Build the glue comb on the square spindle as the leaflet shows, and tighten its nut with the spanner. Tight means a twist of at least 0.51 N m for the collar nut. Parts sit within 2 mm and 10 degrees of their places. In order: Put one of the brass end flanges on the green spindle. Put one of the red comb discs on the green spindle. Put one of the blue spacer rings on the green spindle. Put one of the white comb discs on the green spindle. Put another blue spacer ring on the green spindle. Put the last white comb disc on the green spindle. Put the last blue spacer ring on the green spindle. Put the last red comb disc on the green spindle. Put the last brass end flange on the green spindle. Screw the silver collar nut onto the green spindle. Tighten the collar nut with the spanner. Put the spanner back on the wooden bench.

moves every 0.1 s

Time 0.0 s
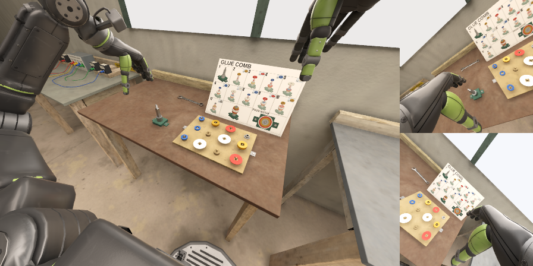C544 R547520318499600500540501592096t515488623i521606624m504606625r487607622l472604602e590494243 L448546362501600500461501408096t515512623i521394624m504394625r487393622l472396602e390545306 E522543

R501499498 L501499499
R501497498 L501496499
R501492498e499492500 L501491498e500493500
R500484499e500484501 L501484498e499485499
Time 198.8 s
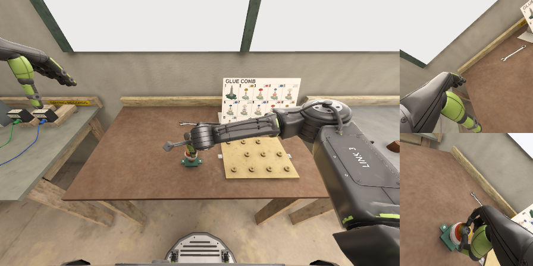C547 R490622338500600500471500596012t518527607i518566609m507544565r491541558l478541553e573554310 L402546334500600500498500400096t515512623i521394624m504394625r487393622l472396602e369545260 E500546

Ri499504499m500500506r499501504l501499505
Rm500500506r499500504
Ri500498500r500500502l500500503
Rt499500500m500500503r500500502l500500502
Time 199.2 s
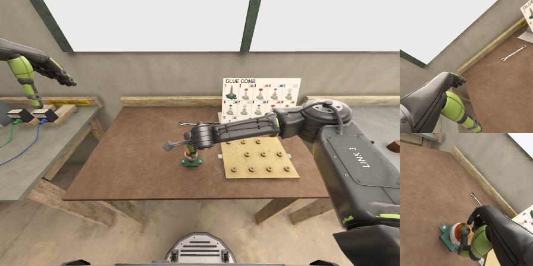C547 R490622338500600500471500596017t518525606i517570608m507543573r490541563l479540557e573554310 L402546334501600500498500400096t515512623i521394624m504394625r487393622l472396602e369545260 E500546

R501499499501498501500r500500502
R501499499501492501500
R501499499500486500500r500500502l500499501
R501498499500484500500e508494497
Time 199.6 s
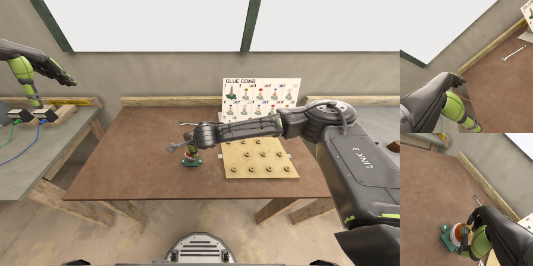C547 R490622338499600500460500592017t517525606i517569608m507543574r490541565l478540559e576554309 L402546334501600500498500400096t515512623i521394624m504394625r487393622l472396602e369545260 E500546

R501498499501487500500
R501498499500493500500
R501499499l501500500
hold
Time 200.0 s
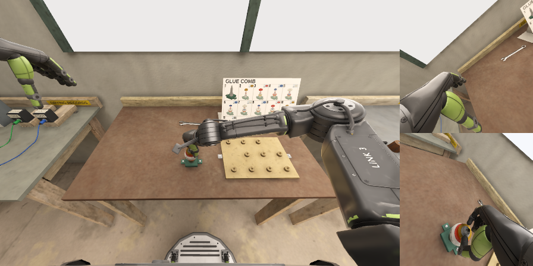C547 R490622338499600500449500586017t517525606i517569608m507543574r490541566l478539560e577552308 L402546334500600500498500400096t515512623i521394624m504394625r487393622l472396602e369545260 E500546

hold
Rt501505500i501495500
hold
Ri500495500
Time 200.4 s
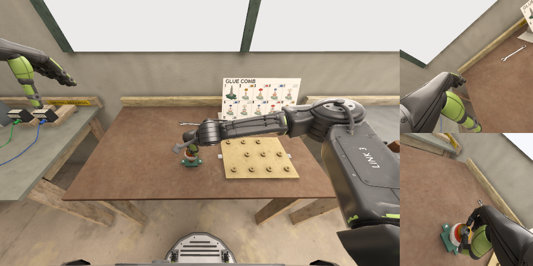C547 R490622338499600500449500586010t518529606i518564608m507543574r490541566l479539560e577553308 L402546334501600500498500400096t515512623i521394624m504394625r487393622l472396602e369545260 E500546

Rt500502500i500495500
Ri500495500
Rt500502500i501495500
Rt500503500i500500499
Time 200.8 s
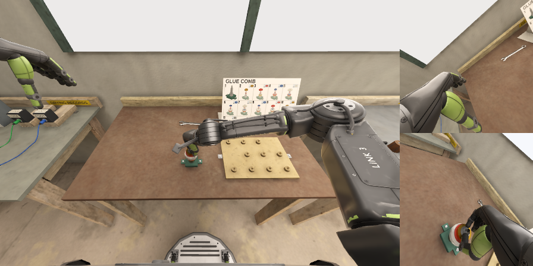C547 R490621338499600500449500586006t517531606i518560608m507543574r490541566l479539560e578553308 L402546334501600500498500400096t515512623i521394624m504394625r487393622l472396602e369545260 E500546

Rt500504500i500501499
Rt500504500
Rt500500499i500498499
Rt501501498i501495498m500500498r500500499l500500499
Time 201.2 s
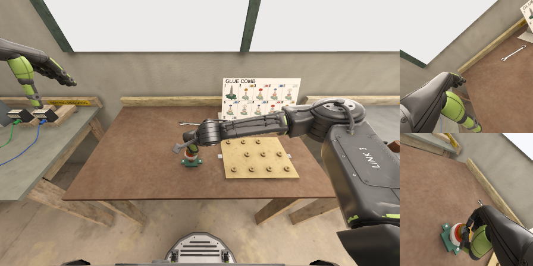C547 R490621338499600500449500586004t517533606i518562608m507543574r490541566l479539560e577553308 L402546334500600501498501400096t515512623i521394624m504394625r487393622l472396602e369545260 E500546

Rm500500497r500500497l500500497
R501499499501501500500t500503498i501495498m500500497
R501499498500507500500t500504498i501494498m500500497r500500497l501500497
R501500498500514500500t500505498m500500497r500500497
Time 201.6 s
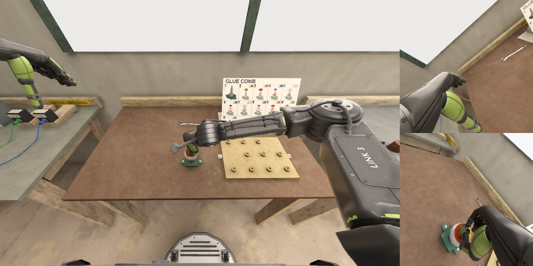C547 R490621338500600500456500590004t517533606i518561608m507544570r490541562l479539556e577553308 L402546334501600500498500400096t515512623i521394624m504394625r487393622l472396602e369545260 E500546

R501500498500516500500t501506498i501493497m500500497l501501498
R502500498500517500500m500500497r500500497l500500498
R502501498500517500500i501492497m500500497l500500498e486501504
R502501499500516500500m500500497r500501497l500500498
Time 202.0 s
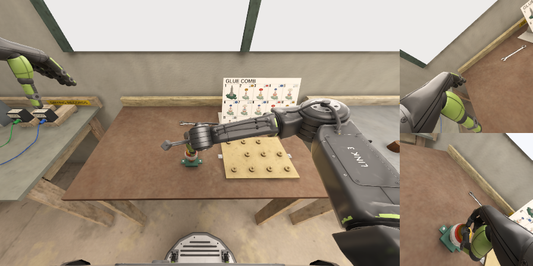C547 R490621338499600501479499598005t516533606i518561608m507544566r490541559l479539553e572554310 L402545334501600500498500400096t515512623i521394624m504394625r487393622l472396602e369545260 E500546

R502499499500495500500
Rm500501498l500501499
Rm500501498r499501498l500501499
hold
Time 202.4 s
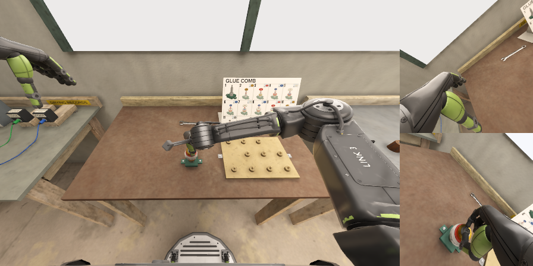C547 R490621338499600500472499596005t518533607i518561608m507545563r490542557l479541552e573554310 L402545334500600500498500400096t515512623i521394624m504394625r487393622l472396602e369545260 E500546

hold
Rt501504498i501495498
Rt500501500i500499500r500500501
Rt500498500i500502500
Rt500496500i500504500
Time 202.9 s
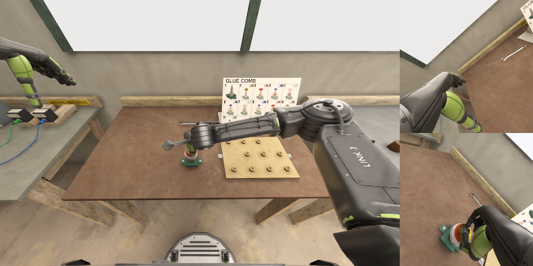C547 R490621338499600500472499596007t518532606i518562608m507545563r490542557l478541552e573554310 L402545334500600500498500400096t515512623i521394624m504394625r487393622l472396602e369545260 E500546

Rt500492500i499509499m500500502r500499501l500500501
Rt500493501m500499506r500500503l501498503
Rt499496500i499504500m500500506r500499504l500499505
Rm500500506l500499503
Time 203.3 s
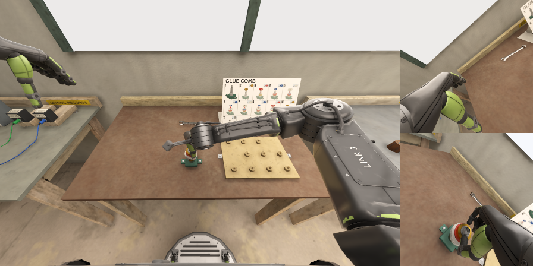C547 R490621338499600500472499596018t517525607i517570608m507544569r490541561l478539556e573554310 L402545334501600500498500400096t515512623i521394624m504394625r487393622l472396602e369545260 E500546

Rm500500505r500498504l500500502
Rm500499504l501500502
R501497499r500500502
R501494499r500500502l501500502
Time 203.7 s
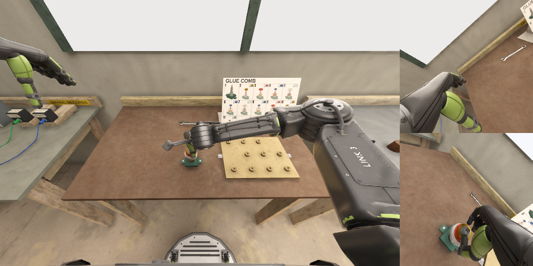C547 R490620338499600500472499596017t517525606i517570608m507543574r490540564l479539558e573553310 L402545334501600500498500400096t515512623i521394624m504394625r487393622l472396602e369545260 E500546

R501489499l500500502
R501483499r500501502
R501481499r500501501
R501485499
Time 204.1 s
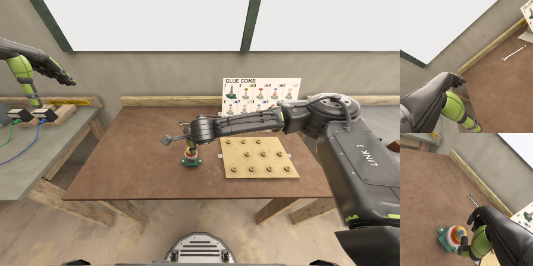C547 R490614338499600501472499596017t517525606i517570608m507543574r490540566l478539559e574550309 L402545334501600500498500400096t515512623i521394624m504394625r487393622l472396602e369545260 E500546

R501490499
R501495499
hold
hold
B500499502
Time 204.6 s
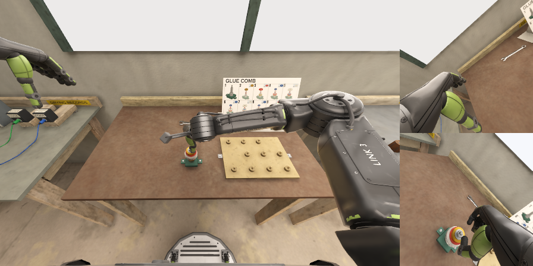C547 R490612338499600500472499596017t517525606i517570608m507543574r490540566l478539560e574549309 L402545334501600500498500400096t515512623i521394624m504394625r487393622l472396602e369545260 E500546

B501495511
R501499498 B503488526
B505481541
B507475553
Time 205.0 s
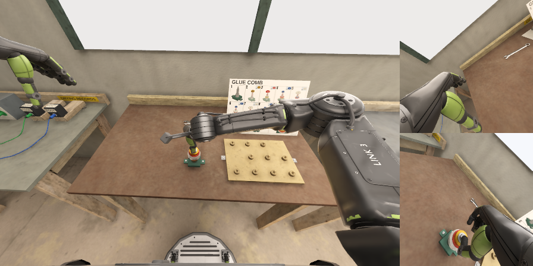C547 R491612338500600500472499596017t517525606i517570608m507543574r490540566l478539560e575549309 L403545334501600500498500400096t515512623i521394624m504394625r487393622l472396602e370545260 E500546

B508471561
B509468568
B509467571
B509468571
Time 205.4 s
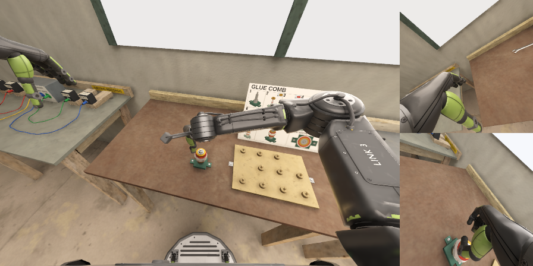C547 R490612338499600500472499596017t517525606i517570608m507543574r490540566l478539560e574549309 L402545334500600501498501400096t515512623i521394624m504394625r487393622l472396602e369545260 E500546

B509470567
B508473560
B506477550
B505482538
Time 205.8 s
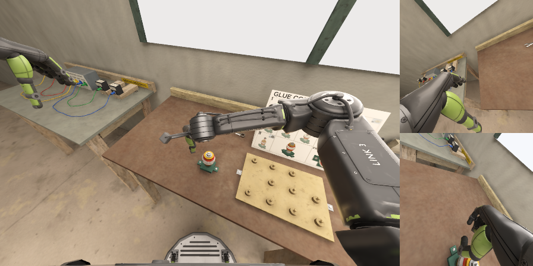C547 R490612338499600500472500596017t517525606i517570608m507543574r490540566l478539560e573549309 L402545334500600500498500400096t515512623i521394624m504394625r487393622l472396602e368545260 E500546

B503489523
B501496509
hold
hold
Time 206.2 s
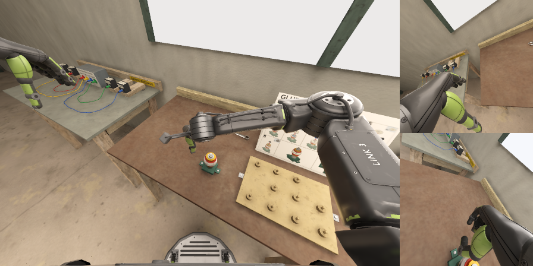C547 R490612338499600500472499596017t517525606i517570608m507543574r490540566l478539560e573549309 L402545334500600500498500400096t515512623i521394624m504394625r487393622l472396602e368545260 E500546

hold
hold
hold
hold
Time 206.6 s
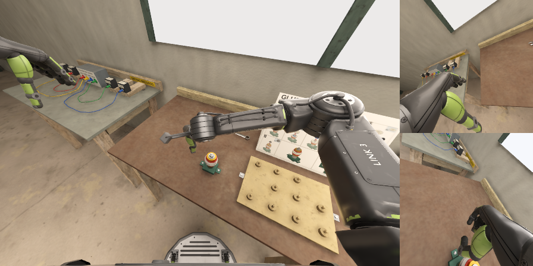C547 R490612338499600500472499596017t517525606i517570608m507543574r490540566l478539560e574549309 L402545334501600500498500400096t515512623i521394624m504394625r487393622l472396602e369545260 E500546

hold
hold
R503496501500501500500
R507493504500502500500
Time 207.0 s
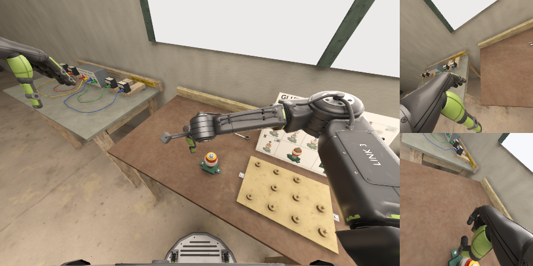C547 R491612338499600500472500596017t517525606i517570608m507543574r490540566l478539560e574549309 L402545334501600500498501400096t515512623i521394624m504394625r487393622l472396602e369545260 E500546

R514495511500505500500
R521499519500508500500
R528505526500512500500
R533509530500514500500
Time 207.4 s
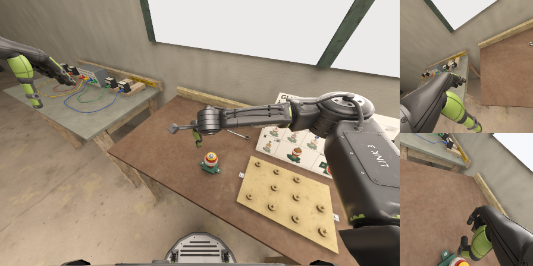C547 R499612346500600500484500599017t517525606i517570608m507543574r490540566l478539560e578549308 L402545334500600500498500400096t515512623i521394624m504394625r487393622l472396602e369545260 E500546

R535512533500515500500e510507497
R535514533500515500500e509505497
R535516533501515500500
R535517532501515500500
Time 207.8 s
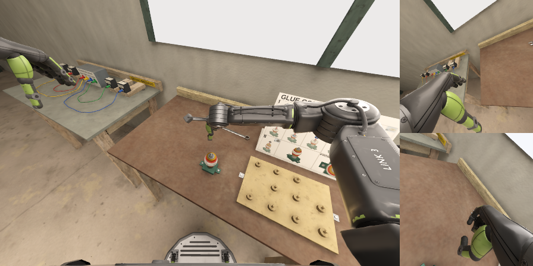C547 R514618360500600500507500600017t517525606i517570608m507543574r490540566l478539560e582553306 L402545334500600500498500400096t515512623i521394624m504394625r487393622l472396602e369545260 E500546

R535517532500515500500
R534517532500515500500
R534518531500515500500
R533519531501515500500e491511503
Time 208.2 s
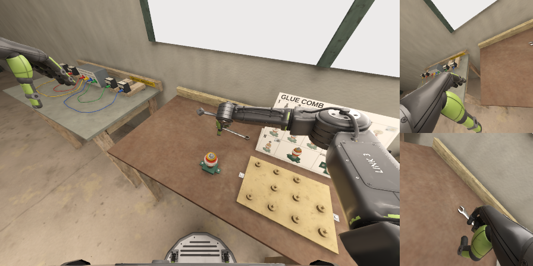C547 R529627374500600500529500596017t517525606i517570608m507543574r490540566l478539560e582558306 L402545334500600501498501400096t515512623i521394624m504394625r487393622l472396602e369545260 E500546

R533520530501515500500e489511503
R531521528500515500500
R527518524500513500500
R521515519501510500500
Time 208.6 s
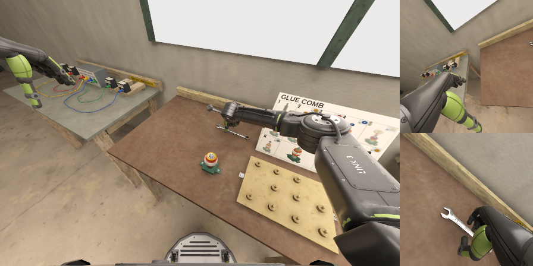C547 R542636387500600499549501587017t517525606i517570608m507543574r490540566l478539560e577564308 L402545334500600501498501400096t515512623i521394624m504394625r487393622l472396602e369545260 E500546

R514510513501507500500
R509506507
R505501502501502500500
hold
